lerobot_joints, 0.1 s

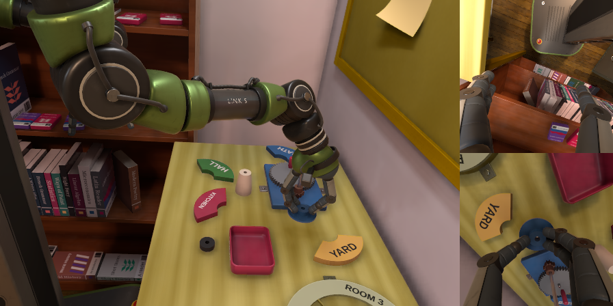R joints -16 4 77 -36 -60 -116, 521 -151 874, -1 0 -100, -81 58 0, 18, tips 0 -18 145, 12 18 146, -12 17 147. L joints 0 -46 121 0 -109 0, 107 221 913, 10 0 -100, -100 0 -10, 126, tips 0 75 145, 12 -74 147, -12 -74 147. Torso joints 815. Camera 174 -642 1339, 28 81 -51, 96 -29 7
{"right_j1.pos": -16.0, "right_j2.pos": 4.5, "right_j3.pos": 77.0, "right_j4.pos": -35.6, "right_j5.pos": -59.6, "right_j6.pos": -116.1, "right_grip.pos": 15, "right_thumb_x.pos": 0.0, "right_thumb_y.pos": -18.1, "right_thumb_z.pos": 144.8, "right_index_x.pos": 11.5, "right_index_y.pos": 18.1, "right_index_z.pos": 146.4, "right_middle_x.pos": -11.5, "right_middle_y.pos": 16.7, "right_middle_z.pos": 146.7, "left_j1.pos": 0.3, "left_j2.pos": -46.2, "left_j3.pos": 120.6, "left_j4.pos": -0.1, "left_j5.pos": -108.8, "left_j6.pos": -0.4, "left_grip.pos": 100, "left_thumb_x.pos": 0.0, "left_thumb_y.pos": 75.2, "left_thumb_z.pos": 145.4, "left_index_x.pos": 11.5, "left_index_y.pos": -74.1, "left_index_z.pos": 146.5, "left_middle_x.pos": -11.5, "left_middle_y.pos": -74.1, "left_middle_z.pos": 146.5, "t1.pos": 815.0}

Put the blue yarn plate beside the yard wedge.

{"right_j1.pos": -15.8, "right_j2.pos": 6.5, "right_j3.pos": 66.4, "right_j4.pos": -39.2, "right_j5.pos": -52.5, "right_j6.pos": -109.9, "right_grip.pos": 3, "right_thumb_x.pos": 0.0, "right_thumb_y.pos": -13.0, "right_thumb_z.pos": 143.0, "right_index_x.pos": 11.5, "right_index_y.pos": 13.3, "right_index_z.pos": 144.9, "right_middle_x.pos": -11.5, "right_middle_y.pos": 12.0, "right_middle_z.pos": 145.5, "left_j1.pos": 0.3, "left_j2.pos": -46.2, "left_j3.pos": 120.6, "left_j4.pos": -0.1, "left_j5.pos": -108.8, "left_j6.pos": -0.4, "left_grip.pos": 100, "left_thumb_x.pos": 0.0, "left_thumb_y.pos": 75.2, "left_thumb_z.pos": 145.4, "left_index_x.pos": 11.5, "left_index_y.pos": -74.1, "left_index_z.pos": 146.5, "left_middle_x.pos": -11.5, "left_middle_y.pos": -74.1, "left_middle_z.pos": 146.5, "t1.pos": 815.0}
